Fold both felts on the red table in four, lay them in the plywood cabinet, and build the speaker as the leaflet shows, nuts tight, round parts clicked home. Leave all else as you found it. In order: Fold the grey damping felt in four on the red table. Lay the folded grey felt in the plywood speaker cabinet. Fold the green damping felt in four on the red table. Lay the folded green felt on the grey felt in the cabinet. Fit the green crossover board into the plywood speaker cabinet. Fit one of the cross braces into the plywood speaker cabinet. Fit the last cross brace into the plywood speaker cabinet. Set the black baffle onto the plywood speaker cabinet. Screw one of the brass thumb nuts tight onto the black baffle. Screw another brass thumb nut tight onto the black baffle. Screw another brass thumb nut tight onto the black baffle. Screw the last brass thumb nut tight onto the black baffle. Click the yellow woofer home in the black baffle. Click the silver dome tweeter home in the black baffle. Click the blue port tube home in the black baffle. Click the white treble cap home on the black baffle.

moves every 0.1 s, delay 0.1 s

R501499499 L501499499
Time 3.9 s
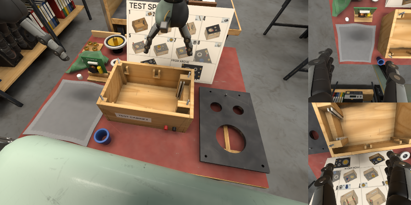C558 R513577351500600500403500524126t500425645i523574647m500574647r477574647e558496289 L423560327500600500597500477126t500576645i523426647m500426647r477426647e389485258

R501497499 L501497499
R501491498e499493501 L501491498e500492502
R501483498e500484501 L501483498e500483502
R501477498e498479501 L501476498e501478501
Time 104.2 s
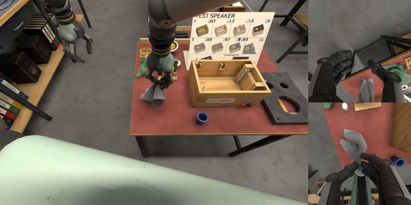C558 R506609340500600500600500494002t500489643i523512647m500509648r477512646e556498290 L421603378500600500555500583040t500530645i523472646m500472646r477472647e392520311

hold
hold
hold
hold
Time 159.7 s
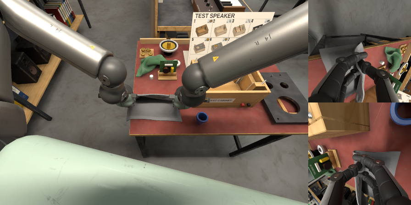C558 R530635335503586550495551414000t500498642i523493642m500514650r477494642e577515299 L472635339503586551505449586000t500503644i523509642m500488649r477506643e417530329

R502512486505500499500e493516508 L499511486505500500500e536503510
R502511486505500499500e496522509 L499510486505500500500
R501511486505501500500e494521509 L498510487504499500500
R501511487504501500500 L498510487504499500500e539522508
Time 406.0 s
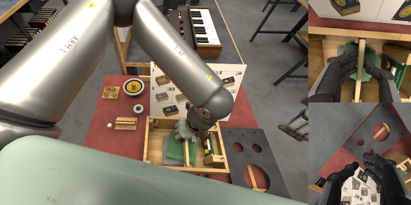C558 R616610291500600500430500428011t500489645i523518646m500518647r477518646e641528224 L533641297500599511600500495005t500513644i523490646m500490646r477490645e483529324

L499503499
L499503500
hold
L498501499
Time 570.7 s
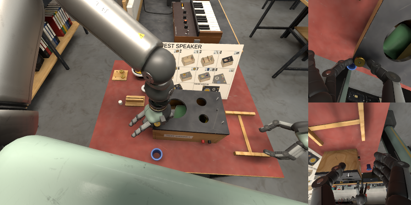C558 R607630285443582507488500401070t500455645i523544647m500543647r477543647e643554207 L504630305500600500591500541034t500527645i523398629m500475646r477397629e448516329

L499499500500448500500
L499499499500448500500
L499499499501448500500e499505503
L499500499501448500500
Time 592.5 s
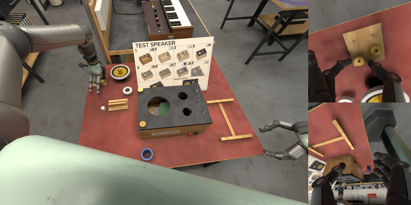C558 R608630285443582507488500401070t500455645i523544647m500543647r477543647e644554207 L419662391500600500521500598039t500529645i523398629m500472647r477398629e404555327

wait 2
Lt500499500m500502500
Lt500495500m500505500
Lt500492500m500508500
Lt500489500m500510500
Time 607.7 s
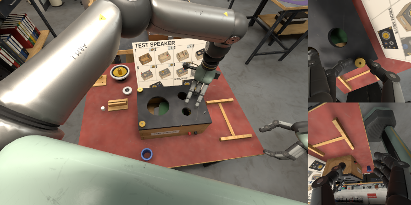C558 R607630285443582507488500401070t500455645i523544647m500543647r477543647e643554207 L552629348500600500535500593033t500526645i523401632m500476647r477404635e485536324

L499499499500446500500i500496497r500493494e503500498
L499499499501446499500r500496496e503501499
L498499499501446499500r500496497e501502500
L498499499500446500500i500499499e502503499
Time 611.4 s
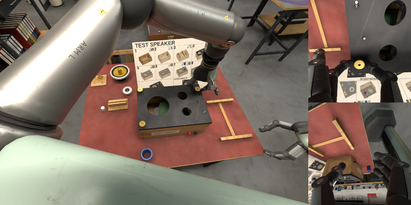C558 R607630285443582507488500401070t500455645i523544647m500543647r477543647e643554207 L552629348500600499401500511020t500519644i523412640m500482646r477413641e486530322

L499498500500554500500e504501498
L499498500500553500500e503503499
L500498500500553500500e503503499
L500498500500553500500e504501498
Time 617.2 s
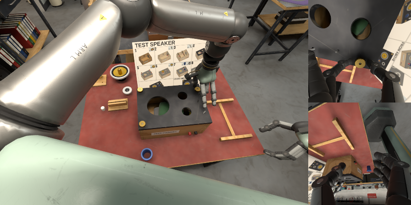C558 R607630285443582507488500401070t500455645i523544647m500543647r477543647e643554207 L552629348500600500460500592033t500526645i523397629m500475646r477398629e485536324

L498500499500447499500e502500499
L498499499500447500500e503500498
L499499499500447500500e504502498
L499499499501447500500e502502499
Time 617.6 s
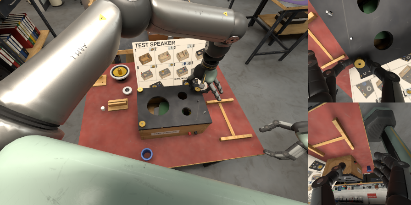C558 R607630285443582507488500401070t500455645i523544647m500543647r477543647e643554207 L552629348500600500407500536033t500526645i523397629m500475646r477398629e485536324

L498499499501447500500e502501499
L498499499501448499500e501502500
L498499499500447499500e503502499
L499499499500447499500e504500498
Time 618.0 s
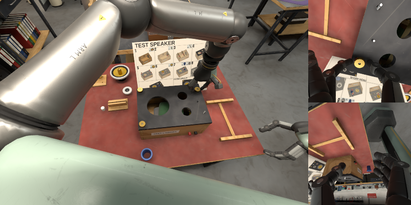C558 R607630285443582507488500401070t500455645i523544647m500543647r477543647e643554207 L552629348500600500409500458033t500526645i523397629m500475646r477398629e485536324

L499499499501447500500
L499499498501447500500e501510501
L498500498500459499500
L498499499500480499500
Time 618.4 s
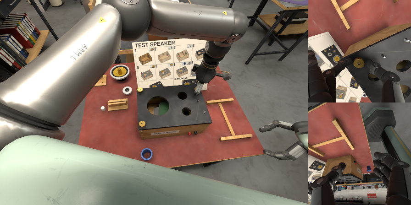C558 R607630285443582507488500401070t500455645i523544647m500543647r477543647e643554207 L552629348500600500465500406033t500526645i523397629m500475646r477398629e485538325

hold
hold
L499499499
Lt500496500m500503500
Lt500493500m500507500
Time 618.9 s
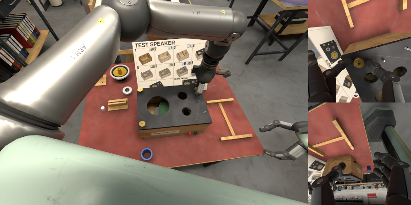C558 R607630285443582507488500401070t500455645i523544647m500543647r477543647e643554207 L552629348500600500475500403033t500526645i523397629m500475646r477398629e484539325

Lt500490500m500510500
Lt500495500m500505500
Lt500499499m500502499
Lt500489495i500502502m500518492r500503502
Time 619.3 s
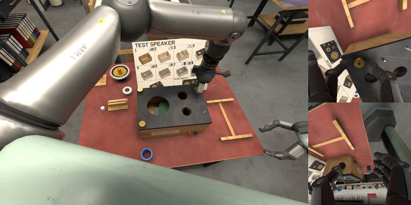C558 R607630285443582507488500401070t500455645i523544647m500543647r477543647e643554207 L552629348500600500474500403023t500521646i523397629m500480647r477398629e484539325

Lt500478490i500505504m500533483r500506505
Lt500472485i500507506m500542475r500506505
L498498499500506500500t500473486i500506505m500540476r500506505
L498498499500517500500t500473486i500506505r500506505
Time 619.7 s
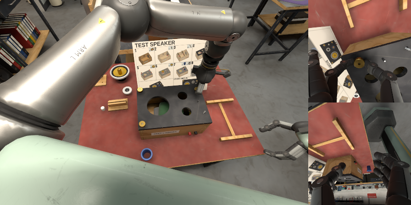C558 R607630285443582507488500401070t500455645i523544647m500543647r477543647e643554207 L552629348500600500473500404020t500519644i523402634m500481646r477403634e484539325

L498498499500530500500i500506505r500507504
L498498499500542500500t500473487i500506504r500507504e506489495
L498498499500550500500r500507504
L499498499500553500500i500503502r500507504
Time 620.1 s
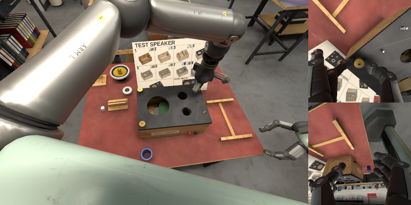C558 R607630285443582507488500401070t500455645i523544647m500543647r477543647e643554207 L552629348500600500429500429020t500519644i523410639m500481646r477412639e485536324

L499498499499553501500i500504503r500507504e507487492
L499498499499553501500r500507503
L499498499500553500500i500501501r500506503
L499498499500553500500i500498499e504493495
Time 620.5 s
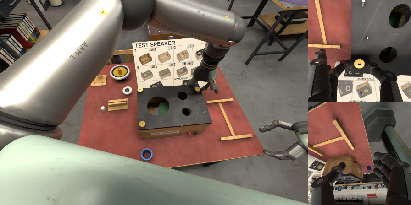C558 R607630285443582507488500401070t500455645i523544647m500543647r477543647e643554207 L552629348500600500400500501020t500519644i523413642m500481646r477420644e486530322

L498498499500553500500e504500498
L499498499499554500500e505502498
L499498498499553500500e504501498
L499498498500553500500e504501498
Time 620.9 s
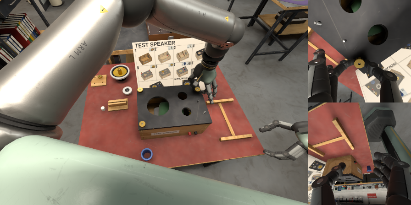C558 R607630285443582507488500401070t500455645i523544647m500543647r477543647e643554207 L552629348500600499432501573020t500519644i523411640m500482646r477423645e487528321

L499498498500553500500e503503499
L499498498500553500500e504503499
L499498498500553500500e504501498
L499498498500553500500e504501498
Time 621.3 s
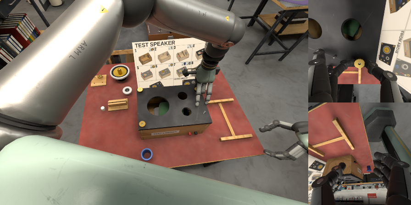C558 R607630285443582507488500401070t500455645i523544647m500543647r477543647e643554207 L552629348500600499504501600020t500519644i523411640m500482646r477423645e487528321

L498498497500553500500e503501499
L498498497500553500500e503501499
L498498497500553500500e503502499
L498498497500553500500e503502499
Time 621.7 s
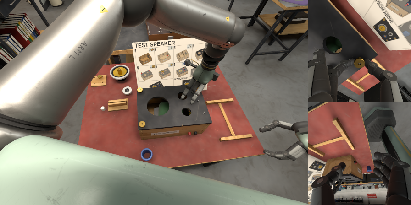C558 R607630285443582507488500401070t500455645i523544647m500543647r477543647e643554207 L552629348500600500575500566020t500519644i523411640m500482646r477423645e487528321

L498498498500553500500e504502499
L498498498500553500500e503501499
L498498498500553500500e503502499
L498498498500553500500e503502499
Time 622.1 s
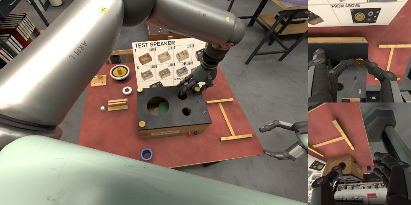C558 R607630285443582507488500401070t500455645i523544647m500543647r477543647e643554207 L552629348500600500600500492020t500519644i523411640m500482646r477423645e487528321

L498498498499553500500e503501499
L497498498499553501500e503502499
L497498498500552500500
L497498498500552500500
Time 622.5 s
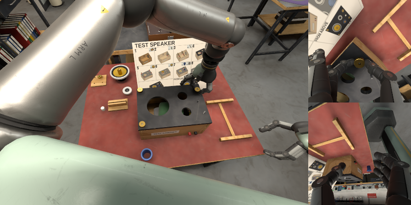C558 R607630285443582507488500401070t500455645i523544647m500543647r477543647e643554207 L552629348500600500564500423020t500519644i523411640m500482646r477423645e487528321

L497498498500547500500
L497498499500536500500
L497498499500523500500
L497498499500510500500
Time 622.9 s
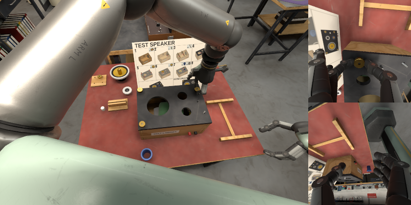C558 R607630285443582507488500401070t500455645i523544647m500543647r477543647e643554207 L552629348500600500507500400020t500519644i523411640m500481646r477423645e488523318

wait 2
L498498499t500486494m500522491
Lt500499500m500501500
Lt500501500m500499500
L498499499500500500500
Lt500501499
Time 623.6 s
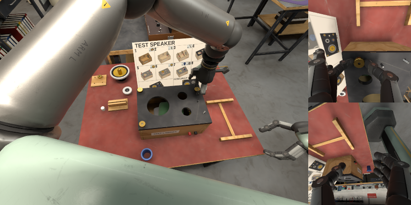C558 R607630285443582507488500401070t500455645i523544647m500543647r477543647e643554207 L553629348500600500502500400024t500521645i523411640m500479647r477423645e489522318

Lm500500499
Lt500504500m500497500
Lt500504500m500496500
Li500499499m500497500r500498499
Li500493495m500499500r500487493
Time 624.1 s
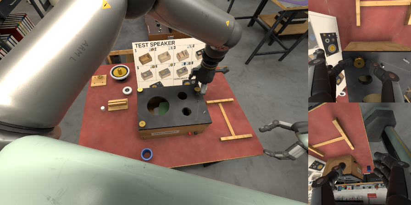C558 R607630285443582507488500401070t500455645i523544647m500543647r477543647e643554207 L552629348500600500502500400030t500524644i523411640m500476646r477423645e489523318

Lt500502500i500492494r500486492
Li500492494r500486492
L499499499500488500500m500499500r500488492
L499499499500467500500i500496497r500490493
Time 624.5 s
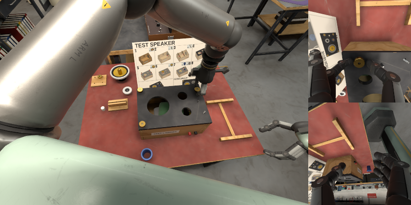C558 R607630285443582507488500401070t500455645i523544647m500543647r477543647e643554207 L552629348500600500504500400033t500526644i523404635m500475646r477407637e489523318

L499499499501452500500i500496496r500492494
L499499499501448500500i500496496
L498499499500448500500
L498499499500447499500i500494494
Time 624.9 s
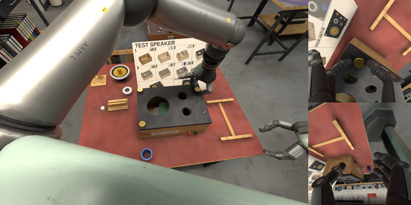C558 R607630285443582507488500401070t500455645i523544647m500543647r477543647e643554207 L553629348500600500568500427034t500527644i523402634m500475646r477399630e487527320

L499499499501447499500i500493494r500498498
L499499499501447500500
L499499499500448500500i500496496
L499499499500448500500i500499499e502511501
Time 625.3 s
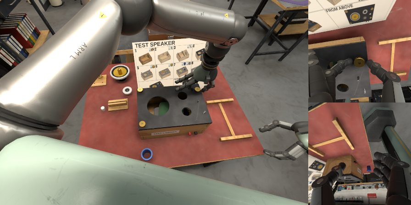C558 R607630285443582507488500401070t500455645i523544647m500543647r477543647e643554207 L553629348500600500600500498034t500527644i523397629m500475646r477399631e486534323

L498499499501447500500e503504499
L499500499501447500500e503500498
L499499499500447500500e503501498
L498499499500447500500e504502498
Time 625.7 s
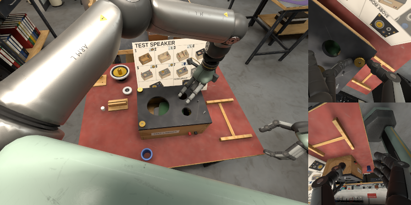C558 R607630285443582507488500401070t500455645i523544647m500543647r477543647e643554207 L553629348500600500571500570034t500527644i523397629m500475646r477399631e485536324

L498499499501447500500e502502499
L499499499501447500500e501501499
L499499499501447499500e502501499
L498499499500447499500e503501499
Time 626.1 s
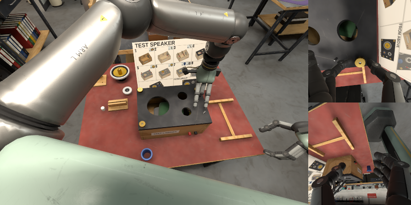C558 R607630285443582507488500401070t500455645i523544647m500543647r477543647e643554207 L553629348500600500500500600034t500527644i523397629m500475646r477399631e486536324

L498499499500447500500e502503499
L499499499500448500500e504502498
L499500499501447500500e502499498
L498499499501447500500e502501499
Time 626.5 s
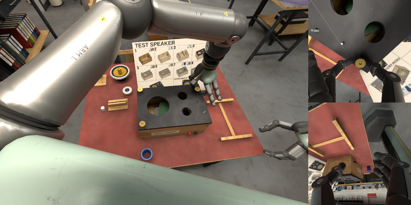C558 R607630285443582507488500401070t500455645i523544647m500543647r477543647e643554207 L553629348500600500428500569034t500527644i523397629m500475646r477399631e486536324

L498499499500447499500e502504500
L498499499500447499500e502500499
L498499499501447500500e503499498
L499499499501448500500e502502499
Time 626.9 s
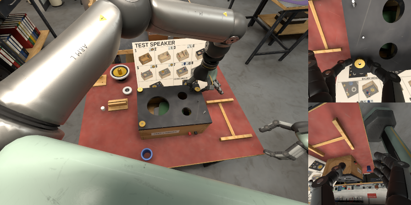C558 R607630285443582507488500401070t500455645i523544647m500543647r477543647e643554207 L552629348500600500400500496034t500527644i523397629m500475646r477399631e485536324

L499499498500448499500e503502499
L499499499500446499500e501504500
L499499499501447500500e502503499
L498499499501447500500
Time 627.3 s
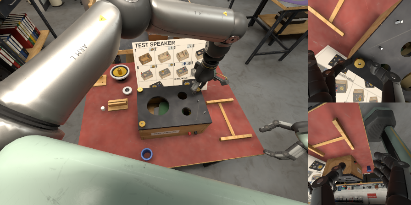C558 R607630285443582507488500401070t500455645i523544647m500543647r477543647e643554207 L553629348500600500433500425034t500527644i523397629m500475646r477399631e485536324

L499499499501460500500
L498500499500481499500
hold
L498498499500500500500
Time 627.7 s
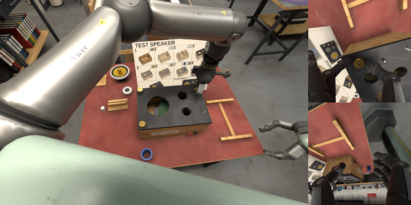C558 R607630285443582507488500401070t500455645i523544647m500543647r477543647e643554207 L552629348500600500475500403034t500527644i523397629m500475646r477399631e485539325

hold
L499499499
hold
Lt500498500m500503500r500498498
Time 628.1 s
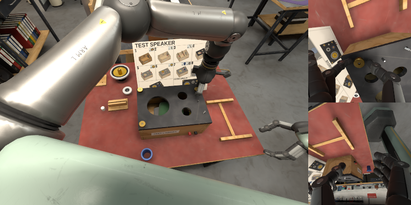C558 R607630285443582507488500401070t500455645i523544647m500543647r477543647e643554207 L552629348500600500474500403034t500527644i523397629m500475646r477399631e485539325

Lt500494500m500506500
Lt500491500m500509500
Lt500495500m500504500r500498498
Lt500496499i500502502m500510497r500499499
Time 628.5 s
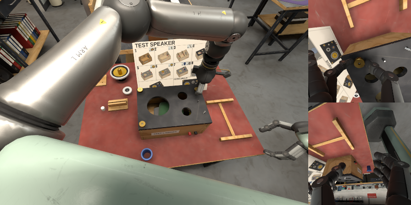C558 R607630285443582507488500401070t500455645i523544647m500543647r477543647e643554207 L553629348500600500474500403025t500521645i523397629m500479647r477399631e485539325

Lt500486494i500505504m500525489r500502501
Lt500476488i500506505m500538478r500504504
Lt500475487i500506505m500538477r500506505
L498498498500506500500t500473487i500506505m500540477r500505504e502496498
L497498499500516500500t500474488i500506505r500505504
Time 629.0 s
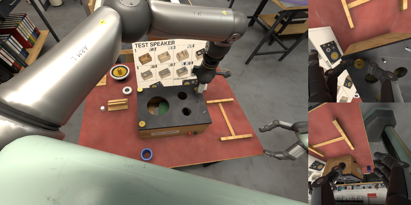C558 R607630285443582507488500401070t500455645i523544647m500543647r477543647e643554207 L553629348500600500474500403020t500519644i523403634m500481645r477405635e485539325

L497498499500530500500i500507505r500504503
L497498499500543500500r500503502
L497498500500551500500e506487494
L497498500500553500500i500503502
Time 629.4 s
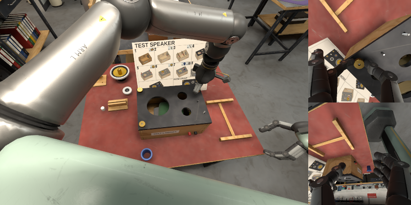C558 R607630285443582507488500401070t500455645i523544647m500543647r477543647e643554207 L553630348500600500437500422020t500519644i523410639m500482645r477410639e485536324

L498498500500554501500i500503502r500501501
L498498501499553501500e508487491
L498498501499553500500
L499498501500553500500e504498497
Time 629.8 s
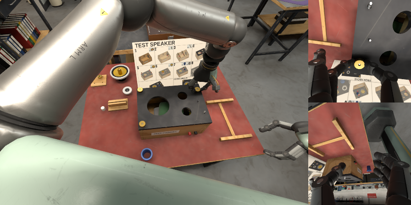C558 R607630285443582507488500401070t500455645i523544647m500543647r477543647e643554207 L553629348500600499400500491020t500519644i523413641m500482645r477411640e487530322

L499498501500554500500e503503499
L499498501500553500500e503500498
L500498501500554500500e503500498
L501498500500554500500e503503499
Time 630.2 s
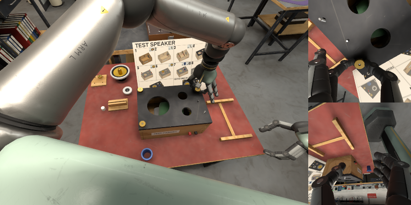C558 R607630285443582507488500401070t500455645i523544647m500543647r477543647e643554207 L552629348500600500424500565020t500520644i523414642m500482645r477413641e487528321

L501498500500553500500e503503499
L501498500500553500500e503500498
L501498499499554500500e504499497
L502498498499554500500e503501498
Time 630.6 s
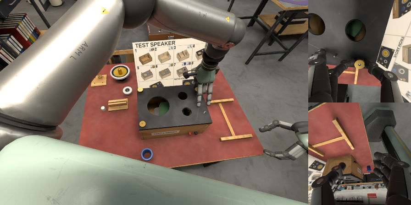C558 R607630285443582507488500401070t500455645i523544647m500543647r477543647e643554207 L552630348499600500493500600020t500520644i523414642m500482645r477413641e487529321

L502498498500554499500e502501499
L501498497500554499500t500473487m500538479e503501499
L501498497499554500500e503501498
L501498496499554500500e503503499
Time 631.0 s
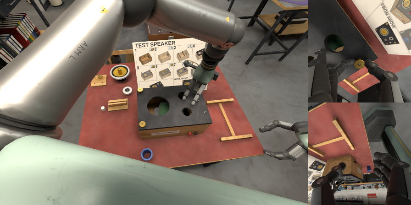C558 R607630285443582507488500401070t500455645i523544647m500543647r477543647e643554207 L552629348500600500567500574020t500520644i523414642m500482645r477413641e487528321

L501498496499554500500e502502499
L500498495499553500500e502501499
L499498495500553500500e503501499
L499498495499553500500e501501499
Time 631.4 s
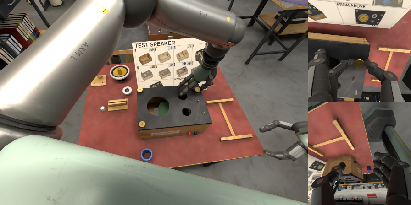C558 R607630284443582507488500401070t500455645i523544647m500543647r477543647e643554206 L552629348499600500600501503020t500520644i523414642m500482646r477413641e487528320

L498498495499553500500e502500499
L498498496499554500500e502500499
L497498496499554500500e503496497
L497499496499553500500
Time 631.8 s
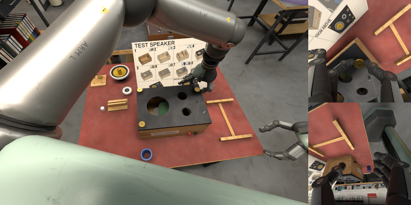C558 R607630284443582507488500401070t500455645i523544647m500543647r477543647e643554206 L553629348500600500572500430020t500519644i523414642m500482646r477413641e487528320

L496499497499548500500t500474487m500539477
L496498497500537500500
L496498498500523500500
L496498498499510500500
